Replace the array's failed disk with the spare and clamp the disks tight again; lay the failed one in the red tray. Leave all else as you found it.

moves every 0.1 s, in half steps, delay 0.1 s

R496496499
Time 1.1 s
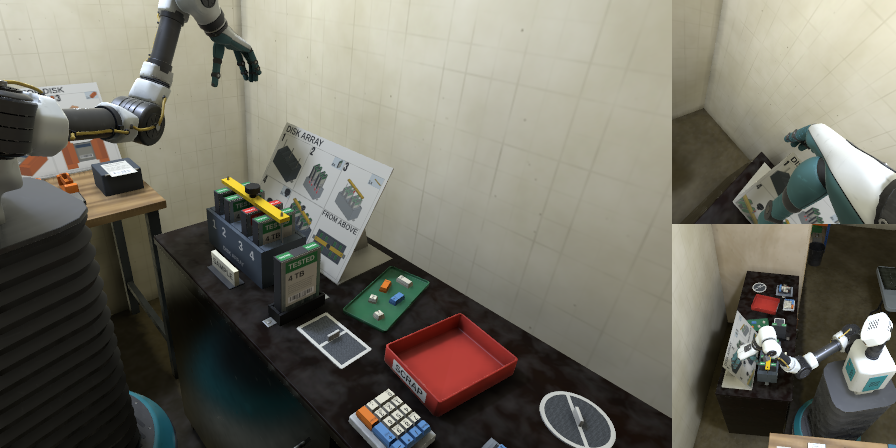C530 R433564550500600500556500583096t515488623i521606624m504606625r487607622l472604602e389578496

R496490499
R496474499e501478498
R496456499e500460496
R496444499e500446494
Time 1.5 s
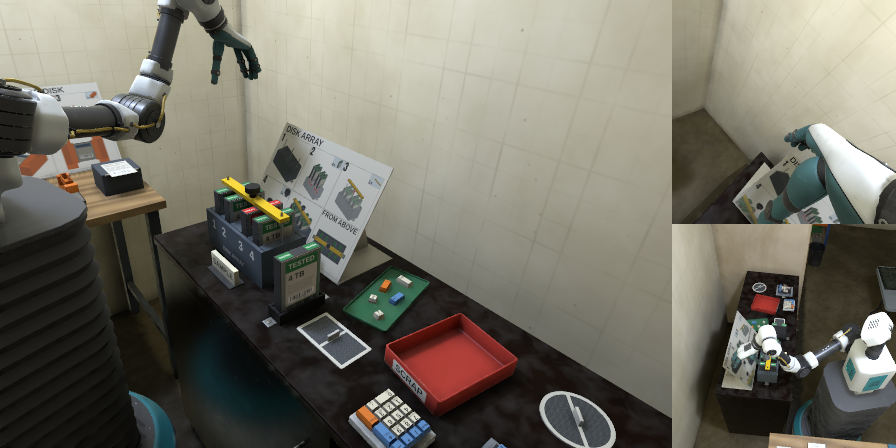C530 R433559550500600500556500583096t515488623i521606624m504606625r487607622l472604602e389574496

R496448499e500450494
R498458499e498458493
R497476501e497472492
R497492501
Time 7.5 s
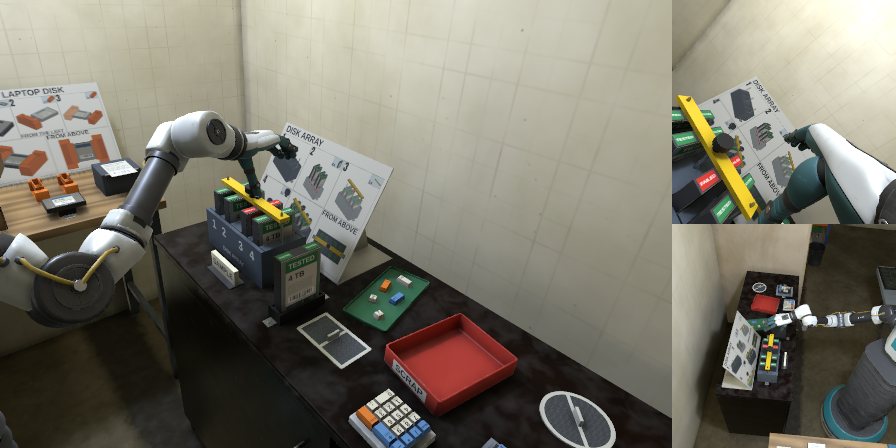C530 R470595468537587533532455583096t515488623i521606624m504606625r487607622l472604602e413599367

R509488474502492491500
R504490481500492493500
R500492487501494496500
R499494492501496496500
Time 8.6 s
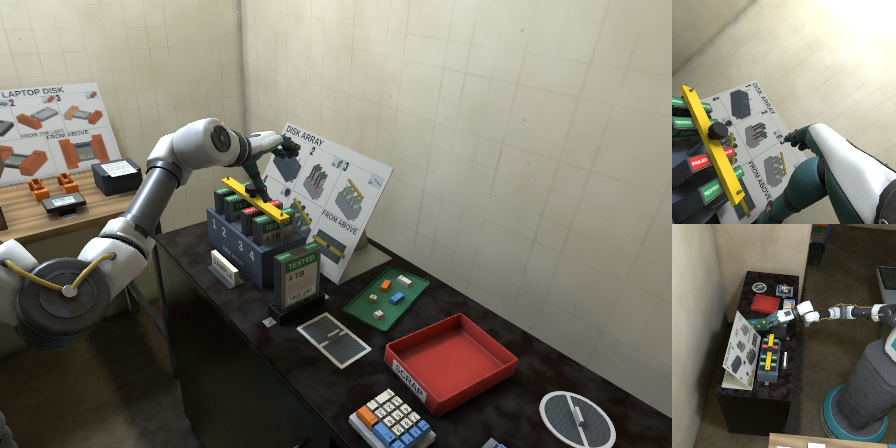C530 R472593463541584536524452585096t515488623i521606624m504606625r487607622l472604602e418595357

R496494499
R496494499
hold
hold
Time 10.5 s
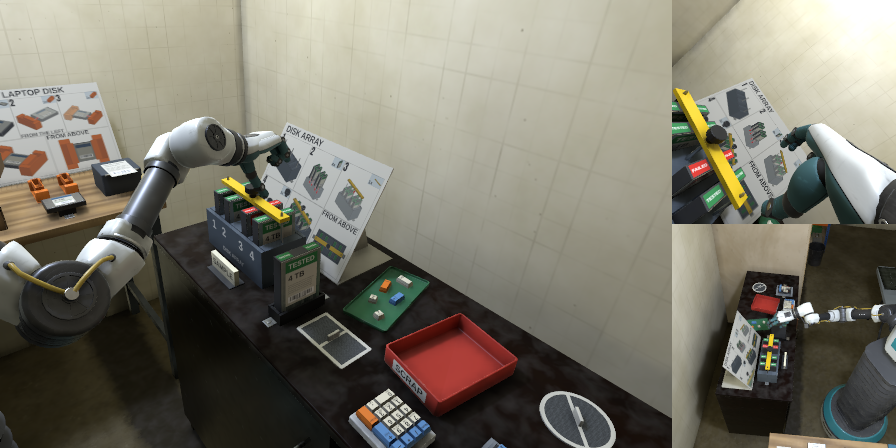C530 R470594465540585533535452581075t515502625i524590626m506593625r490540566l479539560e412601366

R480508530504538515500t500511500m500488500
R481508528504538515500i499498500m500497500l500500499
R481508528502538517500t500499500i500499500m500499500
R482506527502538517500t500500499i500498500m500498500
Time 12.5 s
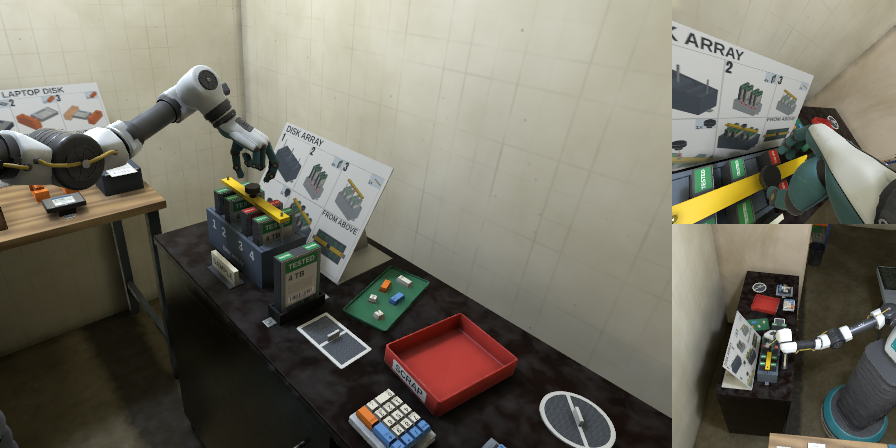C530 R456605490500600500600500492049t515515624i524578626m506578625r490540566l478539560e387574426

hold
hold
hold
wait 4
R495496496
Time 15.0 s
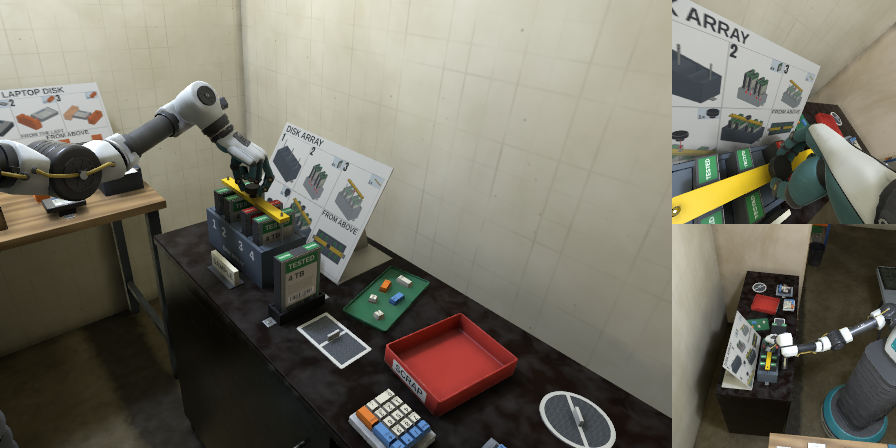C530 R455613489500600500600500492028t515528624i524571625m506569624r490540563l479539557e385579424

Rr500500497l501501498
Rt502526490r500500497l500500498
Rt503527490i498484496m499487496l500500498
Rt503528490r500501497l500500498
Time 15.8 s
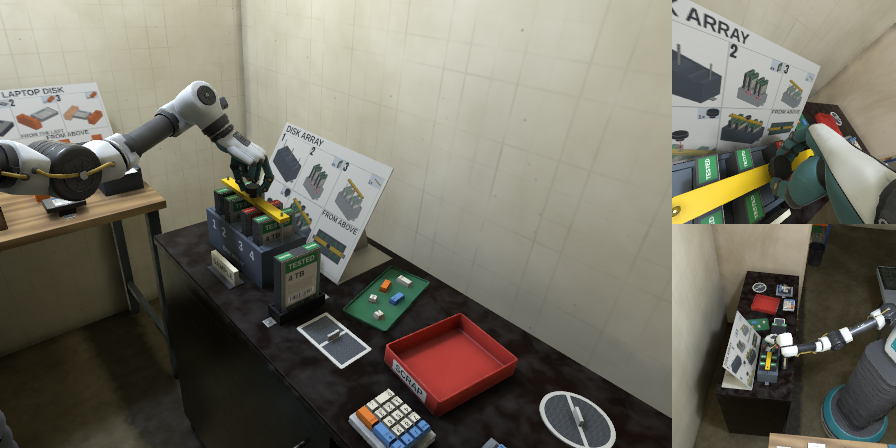C530 R455613489500600500600500493027t516528624i524570625m506569624r490541557l478541552e385580424

R498494499500434500500t503532487m500485494r499501499
R497496498500412500500t504534485i497481494m500484494r499501499
R498496496500402500500t504535485i498480494
R497496498500400500500r500501499
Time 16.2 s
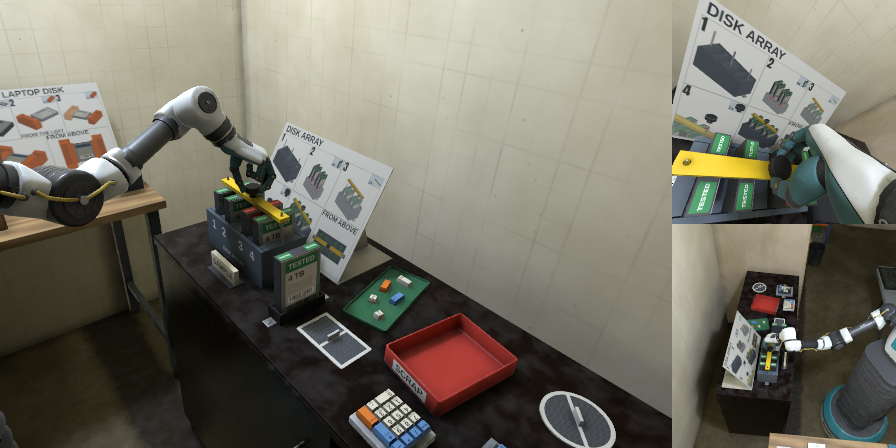C530 R455613488500600500589500545027t516528624i524571625m506569624r490542556l478542551e389590415

R497496498500398500500t503534485
R496496499500396500500
R496496499500396500500
R496496499502398501500
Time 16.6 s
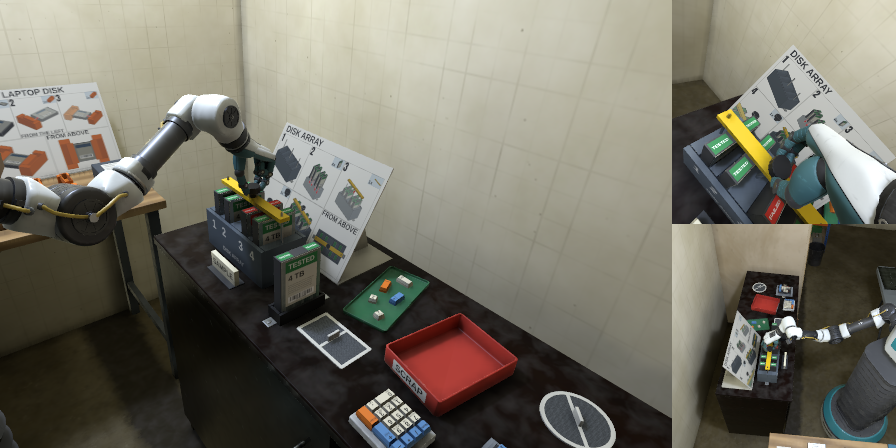C530 R455613488501600499538500592027t516528624i524570625m506569624r490543556l478542551e399590408

R496496499500400503500
R494494498502424501500
R494494498502460501500
hold
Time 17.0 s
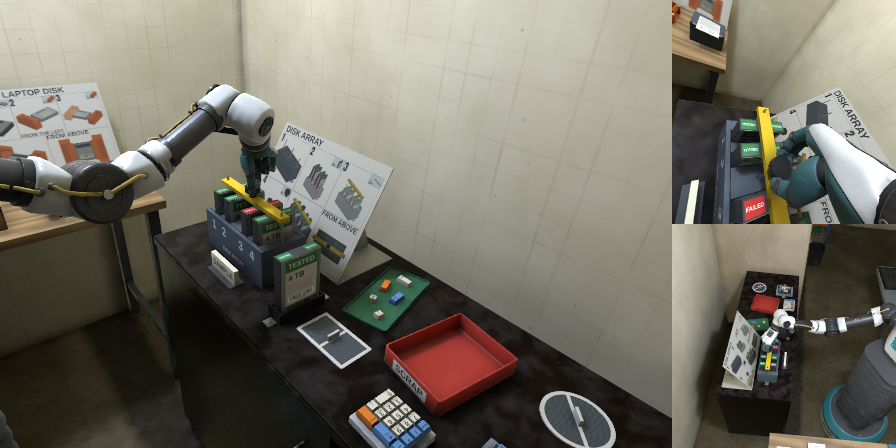C530 R456612489500600500488500599027t515528624i524570625m506569624r490543556l478542551e406579409

hold
R495494496500500500500
hold
hold
hold
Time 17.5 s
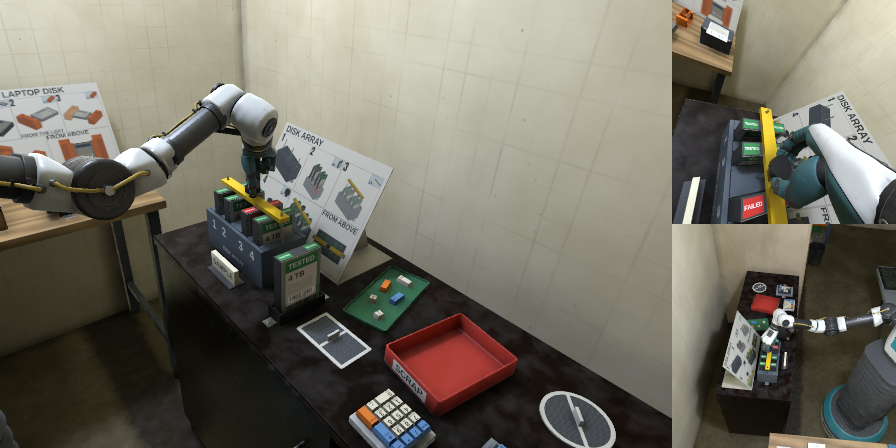C530 R456612488500600501486499599029t515527624i524571626m506570625r490543556l478542551e406579409

hold
Rt502520494i498489498m500490497
Rt500502500i500499500m500499500
Rt500498500i500502500m500502500
Rt500496500i500504500m500504500
Rt500492500i500506500m500506500r500499502l500499501
Rt500492500m500506500r500499504l500498504
Rt500495500i499500500m500503500l501497504
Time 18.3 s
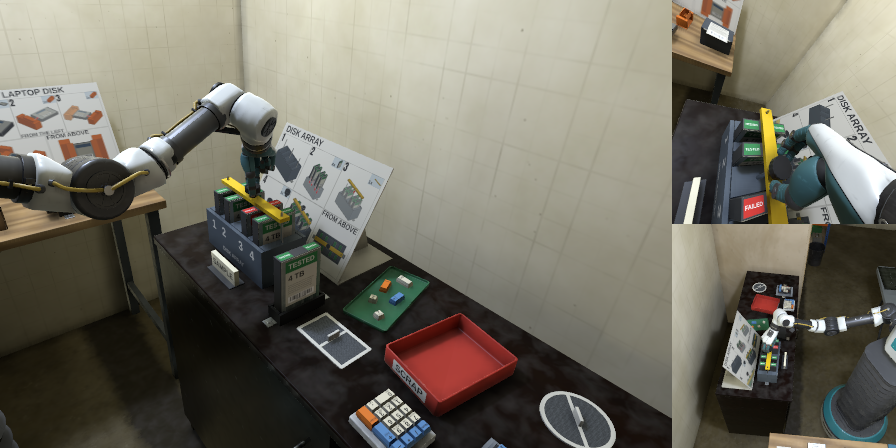C530 R455612488500600500487500599042t515520624i524577626m506576625r490542558l478541552e406579409

Rm500499500r500499506l501499505
hold
Ri500499500r500500503l500500503
Rr500500502
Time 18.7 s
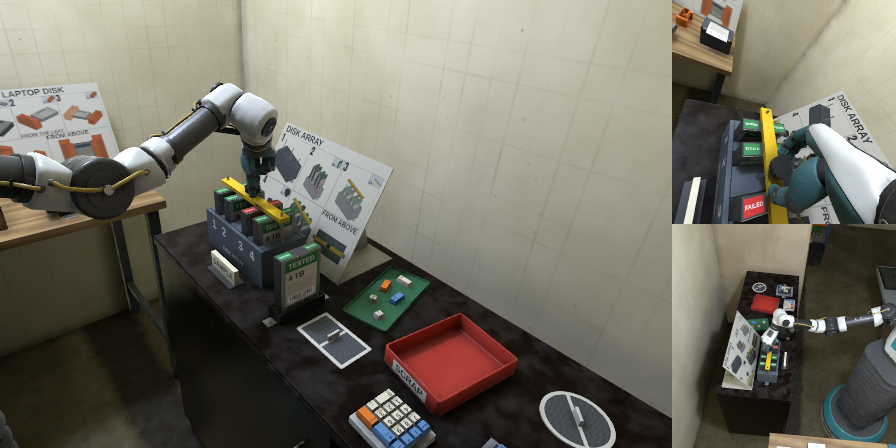C530 R455612488500600500487500599042t515518624i524575626m506575625r490541564l478539558e406579409

Rt500501500r500500502l500500502
hold
Rr500500502
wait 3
R496496499500536500500
R493496500498570499500
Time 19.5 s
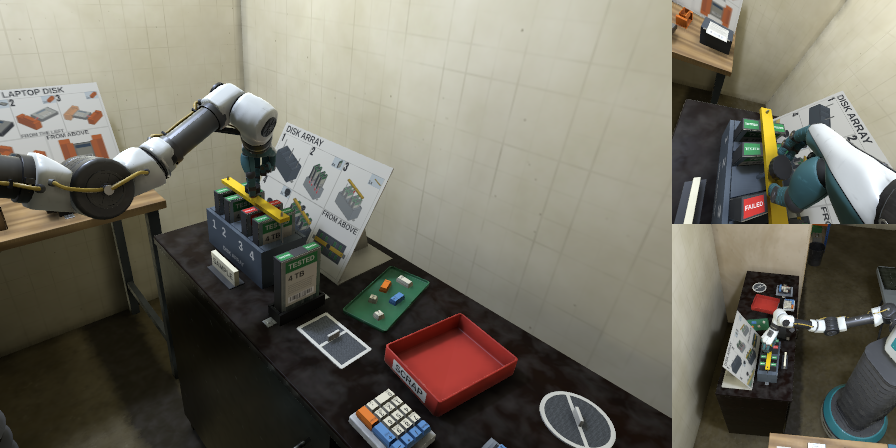C530 R456612488500600500489500599041t515519624i524575626m506575625r490541566l478539559e405581409

R490498500498592499500
R493496500500602500500
R496496499500612500500
R496496499501616498500
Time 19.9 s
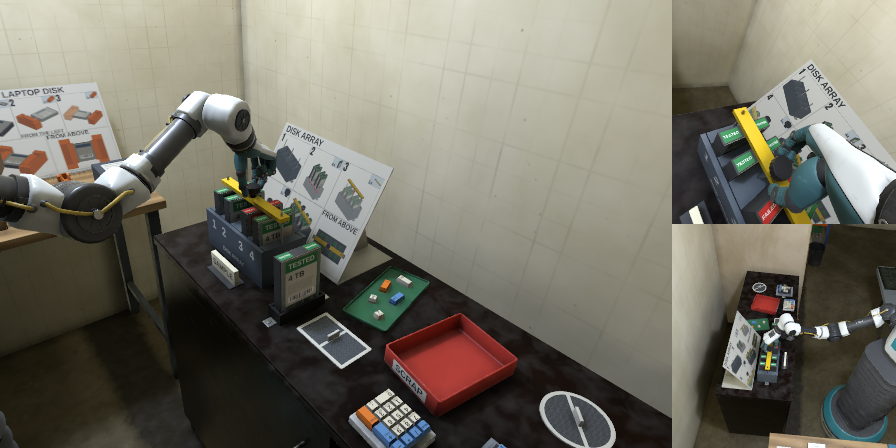C530 R455612488499600500551501586041t515519624i524575626m506575625r490541566l478539559e396592409

R494496501500618497500
R496496502498616499500
R497494500498608499500t500504500i500494500m500495500
R497494500498580499500
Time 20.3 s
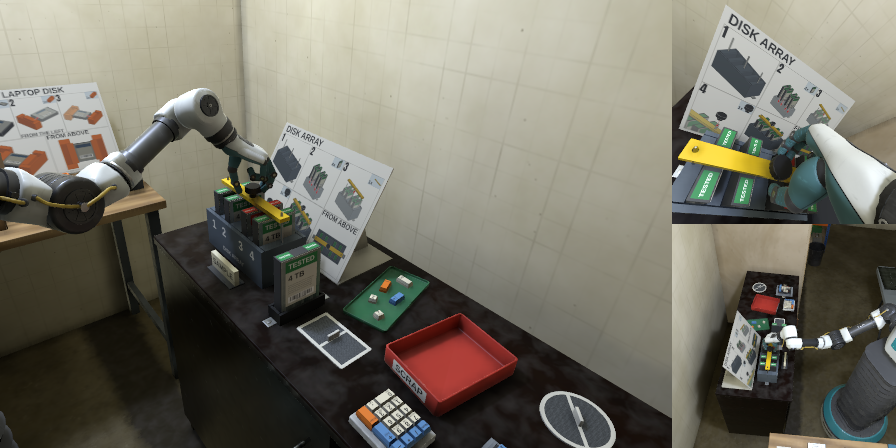C530 R454613489499600501597501523041t515519624i524575626m506575625r490541566l478539559e386585420

R497494498498544499500t500504500i500497500m500495500
R498496496498490499500t500503500i500500499m501500500
R496496495500442500500t500499500i500497499m500499499
R496496495500412500500t501509498i499492498m500495498r500500499l501500499
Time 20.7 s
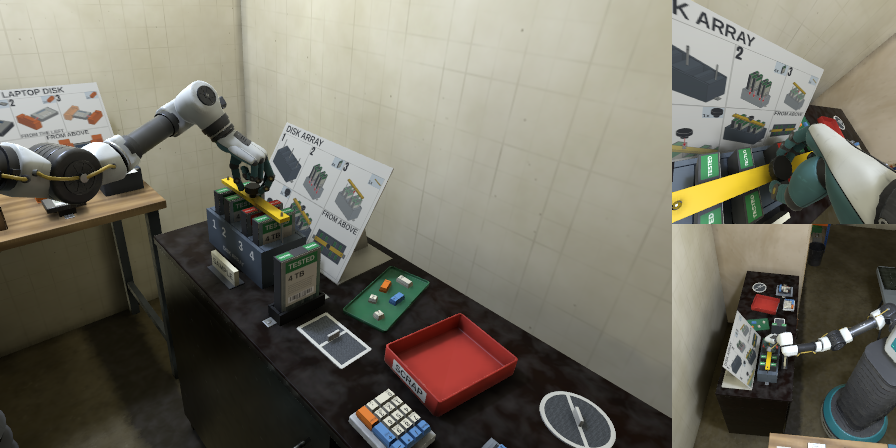C530 R455613489500600500600500506034t515524624i524572625m506572625r490541566l478539559e386585421

R497494498500394500500t502523493i498485497m500488496r500500497l501500498
R496496499500384500500t504535486i497479494m500482493l501500497
R496496499500378500500i497478493r500500497
R496494499502380501500m499482493r500500497l501500498
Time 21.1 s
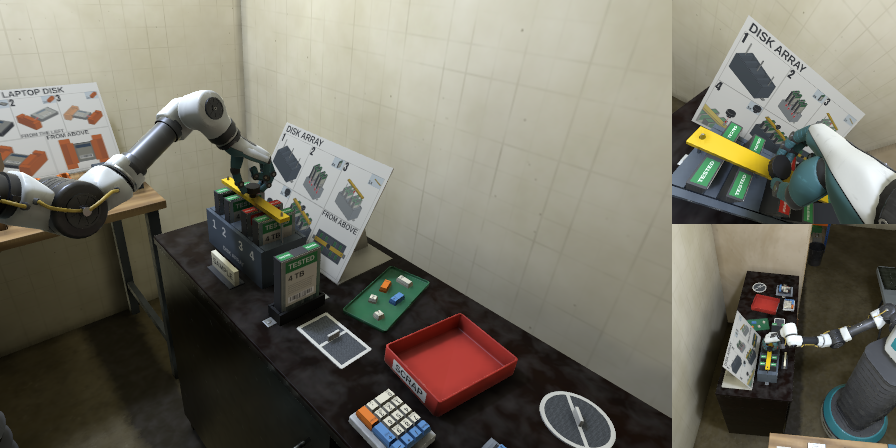C530 R455613488500600499570500571028t515528623i524571625m506569624r490541564l479539557e395592410

R494494498502386501500t503530488i498479494m499483494r500500497l500500498
R493494500502396501500t502522493i499485496m500488496
R493494500502424501500t501508498i500495499m501496499r500500501l500500501
R491494498500458503500t501499500i499502500m501501500
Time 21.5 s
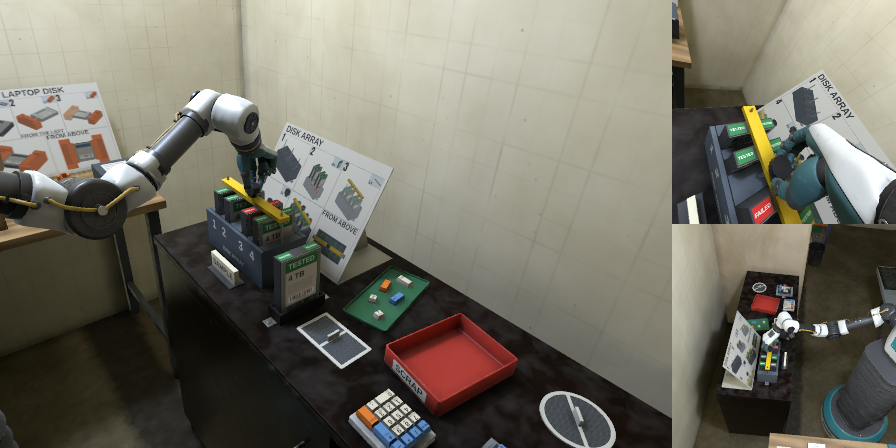C530 R455612489501600500503500600028t513527623i524570625m506569625r490540561l479539555e405583408

R492494497500516503500t502498500i499504500m500503500
R492496497499566502500t502497500i499505500m500504500
R492498497500598500500
R496496499500610500500i500501500
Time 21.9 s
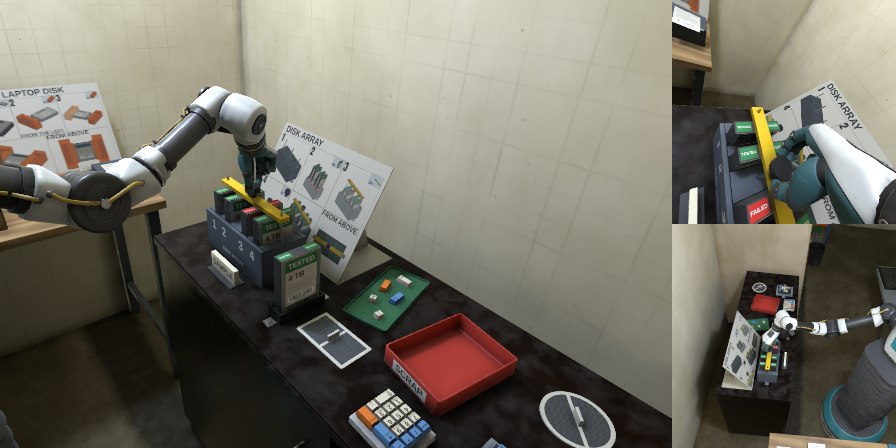C530 R455612488500600499521501598035t515524623i523574625m506574625r490540562l479539556e400589407

R497498500500616500500i500499500
R497498500500622500500m500500499
R497498500498620499500t500498500m500499499r500500501
R497494500498616499500m500499500
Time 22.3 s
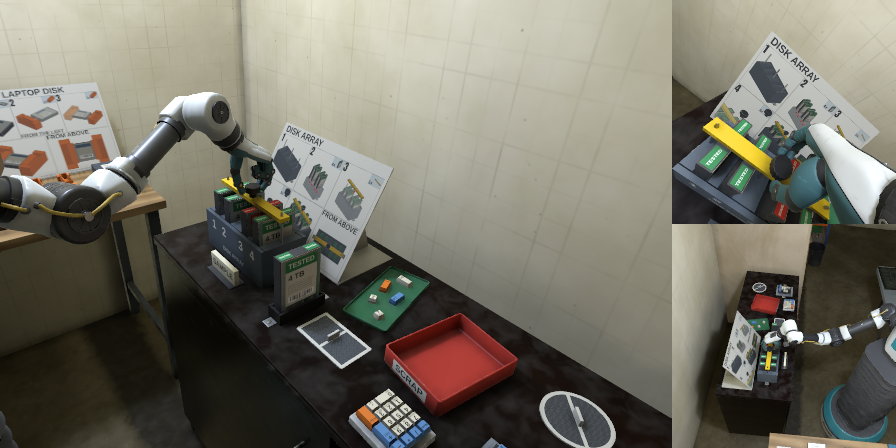C530 R454613489499600500584501554037t515523623i523574625m506575625r490540563l479539556e389590415

R496494499498602499500t500502501i500496500m500497501r500500503l500500503
R496494499500574497500i500496500m500497501
R497494498500528497500i500499500m500496500
R498496496498472499500t500501500i500499500m500499500
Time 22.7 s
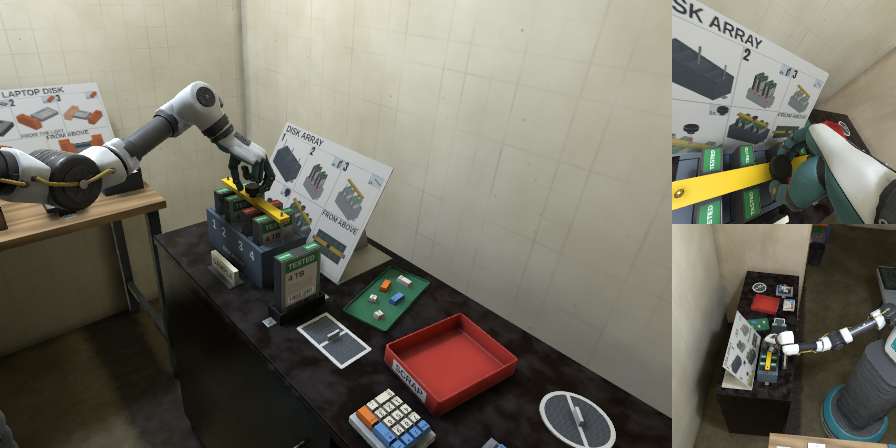C530 R454612489500600501600500496034t515524624i524572625m506572625r490540565l479539559e385581424

R496496495497432500500t501512497i499494499m500494498r500500499l500500499
R498496496500406500500t502525492i499486497m500488496r500500497l500500497
R497496498502392501500t503535485i498480494m500483493l501500497
R497494498500382500500t502529489i498483495m500485494r500500497
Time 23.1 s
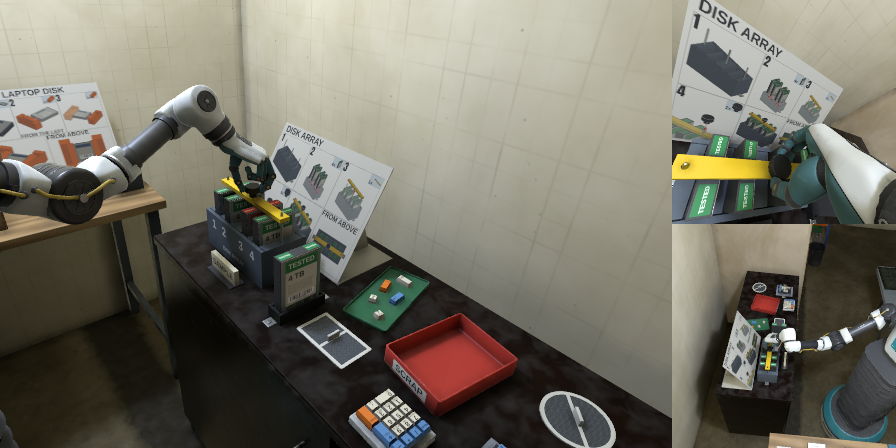C530 R455612488500600500590500543028t516528624i524571625m506570625r490540564l478539557e390591414

R496494499500378500500t502522493i498485497m500487496r500500497l501501498
R496494499500382500500t502522493l500501498
R496494499502388501500t503523492i498485496r500500497l500500498
R494494498502402501500t502514496i499491498m500492498r500500499l500500499
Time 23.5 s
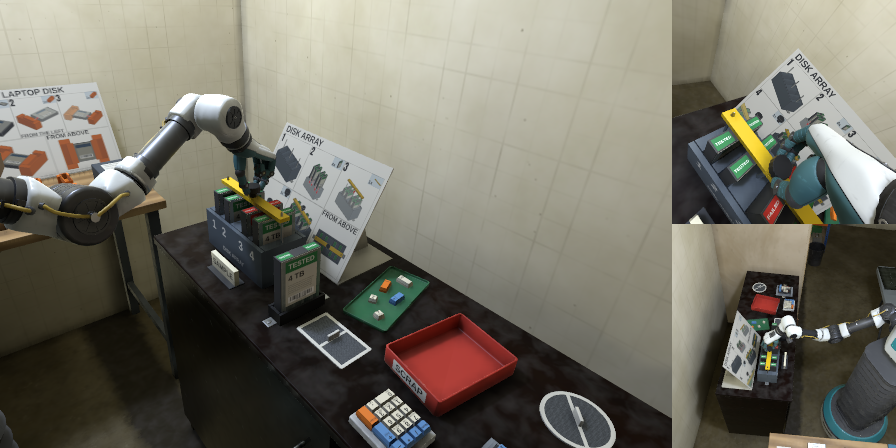C530 R455612488501600499531501595028t514528624i524571626m506570625r490540561l479540554e402588407

R494494498502430501500t501503499i500499499m500499499r500500501l500500501
R493494500502460501500t500499500i500502500m500502500
Rt500497500i500504500m500504500
Rt501496500i500505500m500505500
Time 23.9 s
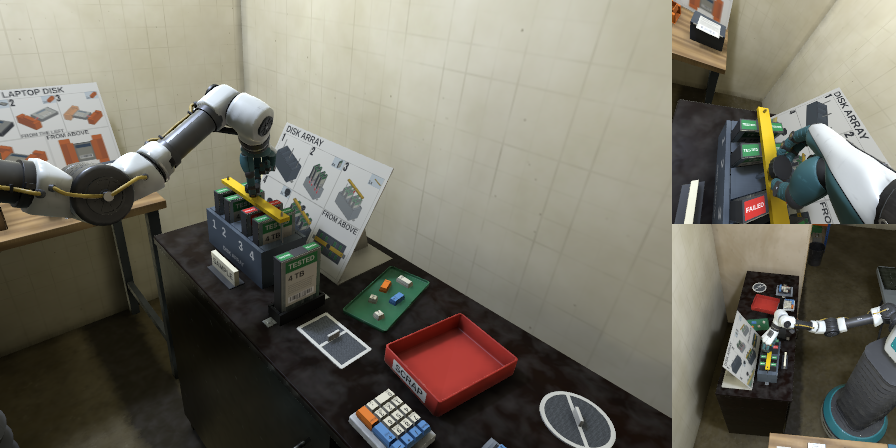C530 R455612489500600500488500599032t514525624i524572625m506572625r490540561l479540555e406580409

R495496496499500502500i500502500
Rt501496500m500500499r500500501l501500501
R500498497500502500500m500499500r500500502l500499502
R500498497498532499500l500499503
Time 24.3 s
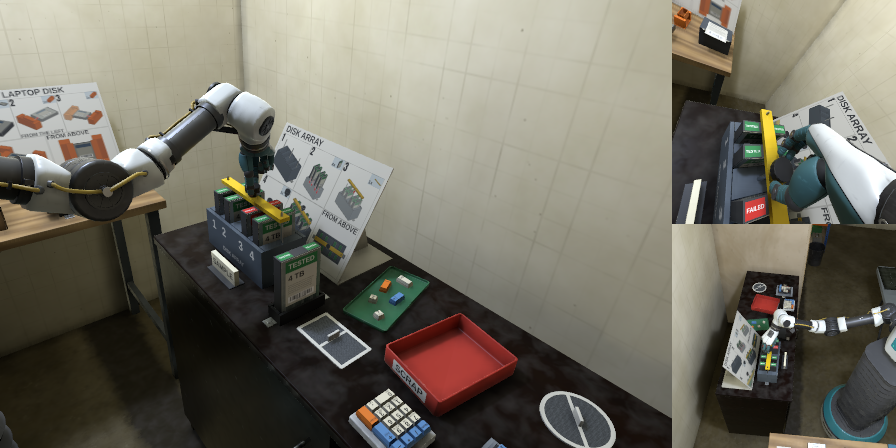C530 R455612489500600500488500599039t515521624i524575625m506575625r491540562l479540556e406580409

R497498498498568499500t500498500r500500502
R494498498500594500500r500500502l500500502
R494496498500608500500
R496496499500614500500r500500502
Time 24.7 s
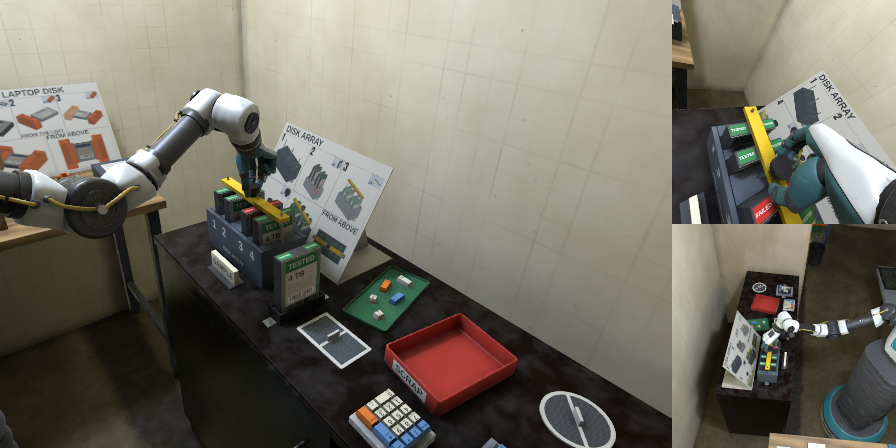C530 R455612488500600500535500594041t515519624i524575625m506575625r491540564l478539559e398591408

R496496502498618499500
R496498502498620499500
R496494502500616497500
R496494499500604497500t500504500i500495500m501495500l501500501
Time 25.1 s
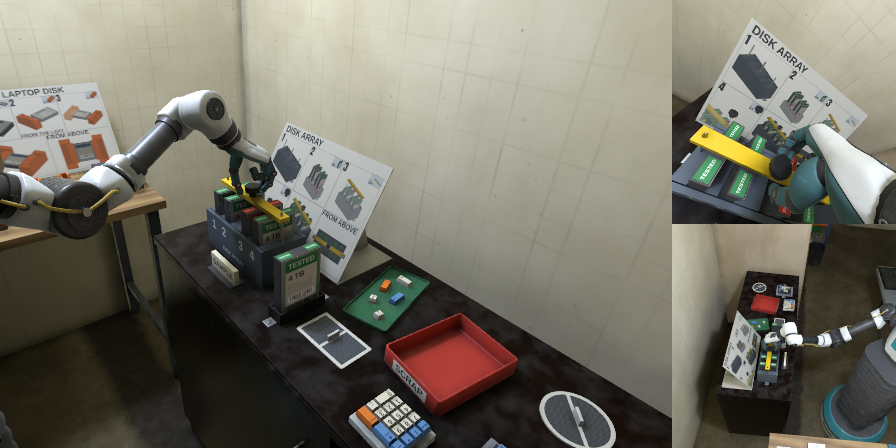C530 R455613489499600500592501539041t515519624i524575625m506575625r491540566l478539559e388588418

R497494498497576498500
R497494498498540499500i500495500m500495500
R497496498498484499500t500503501i499500500m500501500
R495496496500438500500t500503501m500501500
